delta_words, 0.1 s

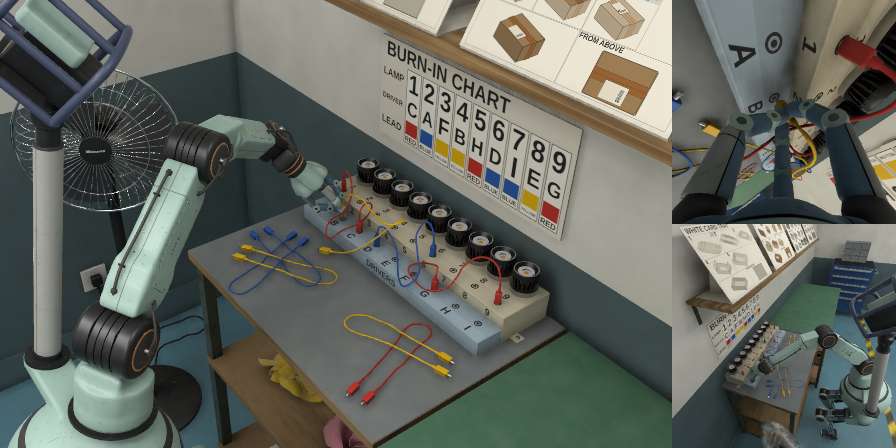R 8 1085 1624, 65 76 4, 76 -65 4, 2, tips 0 -2 143, 12 5 146, -12 4 146. Base. Camera 1161, 0 57 82, 100 0 0

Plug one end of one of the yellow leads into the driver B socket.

R down 4 near 1 open 6t500511493i477489485m524489484 B500500500
